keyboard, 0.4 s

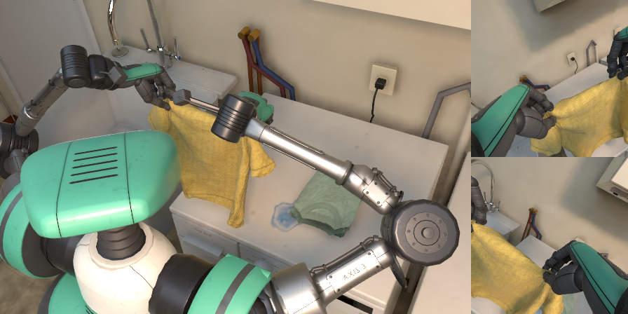R -48 651 715, -14 95 27, 40 -19 90, 0, tips 16 46 122, 22 58 127, 5 55 126, -13 49 122, -28 51 109. L -209 644 804, 34 94 -3, -60 19 -78, 0, tips 17 -44 122, 22 -57 125, 4 -54 124, -12 -51 122, -28 -54 109. Base. Camera 1831, -6 71 70, 100 9 0

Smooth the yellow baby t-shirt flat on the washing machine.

R> a10 f15 s12 k1 q1 j1 L> a10 f13 s12 k2 e1 j1
